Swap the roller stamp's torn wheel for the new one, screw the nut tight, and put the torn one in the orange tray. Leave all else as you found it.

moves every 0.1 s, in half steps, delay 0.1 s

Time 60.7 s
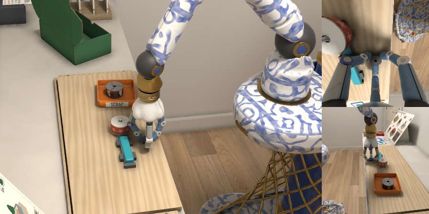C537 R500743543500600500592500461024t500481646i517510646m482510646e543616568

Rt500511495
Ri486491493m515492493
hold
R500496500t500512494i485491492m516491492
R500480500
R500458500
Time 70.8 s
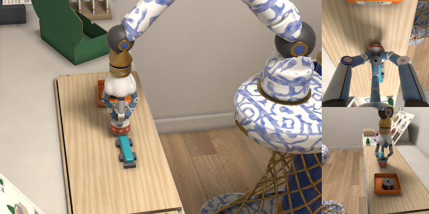C537 R479732555500600500592500461026t500481648i519512647m481511648e539618576

R502500500t500512493i484489490m517491490
Rt500513494i484490491
hold
hold
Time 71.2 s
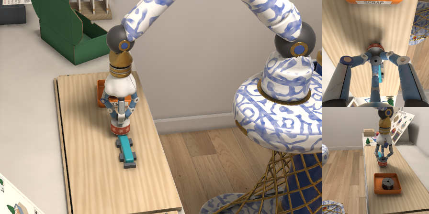C537 R480732555500600500592500461023t500481646i517510646m482510646e539618576

hold
R500498500500522500500
R500498500500548500500
R500500500500580500500
R502500500500604500500
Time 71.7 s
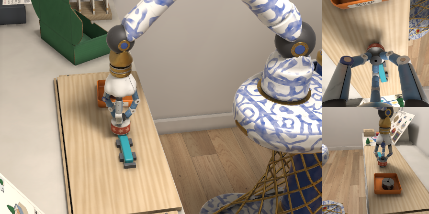C537 R480732555500600499568499427023t500481646i518509646m483511646e540618573

R502498500500618500500i484492492m514490492e510496459
R502498500500620500500
R500500498500620500500
R500500500502620500500
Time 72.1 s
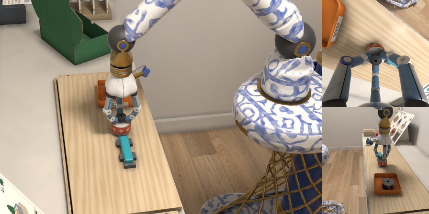C537 R480732555500600499499499400023t500481646i518510646m483510646e542617565

R500500498502622500500
R502498498500620500500
R500498498500620500500
R500500498500620500500
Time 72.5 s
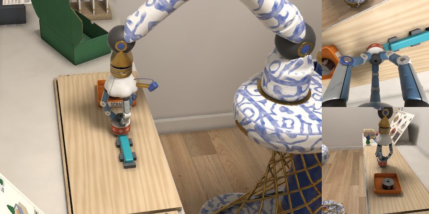C537 R480732555500600499423500436023t500481646i518510646m483510646e543618558

R500500498500622500500
R500500498500620500500
R498500498500620500500e508514457
R498500498500620500500
